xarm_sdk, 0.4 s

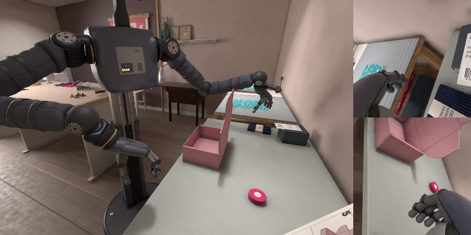R 480 -149 983, 23 0 -97, 14 99 3, 60, tips 14 9 124, 21 84 125, 4 84 125, -13 84 121, -28 87 109. L 411 650 1001, -18 2 -98, -10 -100 -1, 96, tips 15 23 117, 21 -117 118, 4 -118 119, -12 -118 114, -28 -112 97. Base. Camera 853 -278 1316, -76 54 -37, 58 81 -1
right.set_servo_cartesian([480.1, -148.7, 982.5, 178.0, 13.4, 171.6])
right.set_gripper_position(529)
right.move_thumb(14.5, 9.2, 124.4)
right.move_index(20.8, 83.8, 125.2)
right.move_middle(3.7, 84.1, 125.3)
right.move_ring(-12.7, 84.5, 121.5)
right.move_little(-28.0, 87.1, 108.9)
left.set_servo_cartesian([411.2, 650.4, 1001.0, -179.6, 10.4, -5.6])
left.set_gripper_position(850)
left.move_thumb(15.2, 23.1, 117.2)
left.move_index(21.1, -116.9, 117.9)
left.move_middle(3.9, -117.5, 118.6)
left.move_ring(-12.5, -117.7, 114.5)
left.move_little(-27.9, -111.9, 96.8)
base.move(0.0, 0.0, 0.0)

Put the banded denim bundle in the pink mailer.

right.set_gripper_position(530)
right.move_thumb(14.5, 9.3, 124.4)
right.move_index(20.7, 84.4, 125.8)
right.move_ring(-12.7, 84.7, 121.2)
right.move_little(-27.9, 86.3, 109.7)
left.set_servo_cartesian([409.5, 660.8, 971.1, -179.8, 11.4, 11.6])
left.move_thumb(15.3, 23.4, 117.1)
left.move_index(21.0, -117.1, 117.8)
left.move_middle(4.2, -117.5, 118.7)
left.move_ring(-12.5, -117.5, 114.6)
left.move_little(-28.4, -115.0, 94.0)
